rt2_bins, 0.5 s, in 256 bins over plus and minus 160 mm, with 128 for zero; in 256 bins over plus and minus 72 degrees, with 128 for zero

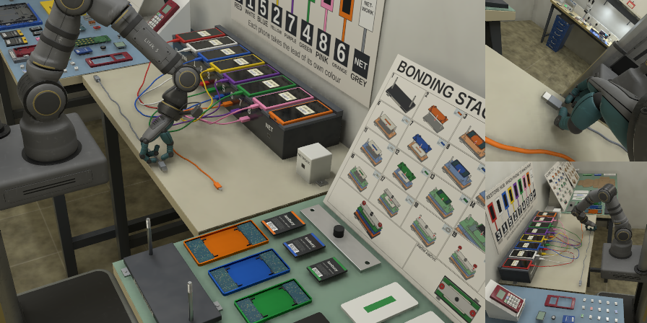R 274 -208 6, 4 -21 -98, -100 5 -5, 4, tips 15 27 89, 15 51 90, 5 36 62. Base. Camera -144 -1395 802, 41 74 -54, 88 -47 2

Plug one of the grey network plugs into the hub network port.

0 128 128 123 128 128 128 229 128 127 129 128 128 129 128 127 128 128 128 128
